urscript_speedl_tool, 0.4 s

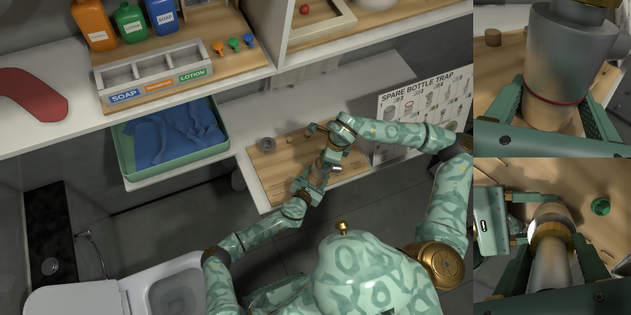R 293 938 438, 0 100 0, 34 0 94, 48. L 290 1053 435, 56 24 80, 82 0 -57, 61. Base. Camera 1898, -1 90 43, 100 1 0

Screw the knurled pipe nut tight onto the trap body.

speedl(in_tool([0.000, 0.000, 0.001, 0.01, 0.00, 0.07]), a=5) # right
rq_move(166) # right
speedl(in_tool([0.000, 0.000, 0.000, 0.00, 0.00, 0.00]), a=5) # left
rq_move(135) # left
set_base([0.000, 0.000, 0.000])
